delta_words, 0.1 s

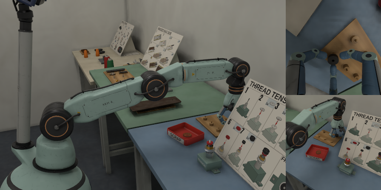R 352 637 1242, -1 100 0, -56 0 83, 36, tips 0 -26 133, 23 13 133, -22 13 133. Base. Camera 661, -2 36 93, 100 5 0

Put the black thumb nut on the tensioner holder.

R down 1 tipaway 0 open 1t500500500i500501500m500501500 B500500500
